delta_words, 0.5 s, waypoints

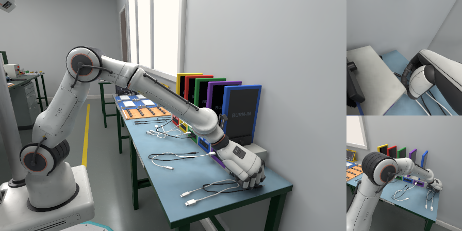R 285 454 627, 23 93 28, 77 0 -63, 0, tips 25 55 154, 27 73 156, 9 62 100, -14 57 89, -30 56 80. Base. Camera 452, 1 30 95, 100 -2 0

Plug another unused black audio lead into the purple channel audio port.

R left 2 up 16 near 1 cw 1t501508496i501493496m500501494r500501495l500502496 B500500500
